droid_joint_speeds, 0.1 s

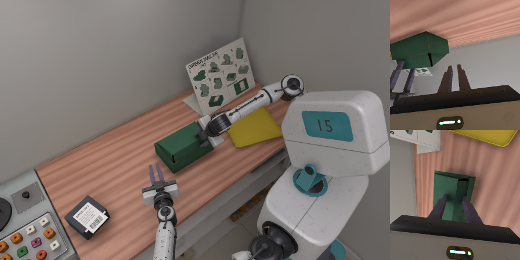R joints 116 14 -112 93 83 -73 0, 570 -49 114, 51 -9 -86, -84 15 -52, 48. L joints 77 74 -92 120 -4 -17 88, 587 206 140, 85 -48 -21, 49 87 -1, 16. Torso joints 314. Base. Camera 2 571 1108, 47 -48 -74, -72 -69 0

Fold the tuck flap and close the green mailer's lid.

[-0.21, -0.06, 0.25, -0.73, 0.74, -0.31, -0.82, 0.65, 0.00, 0.00, 0.00, 0.00, 0.00, 0.00, 0.00, 0.87, 0.000, 0.000, 0.000, 0.00]
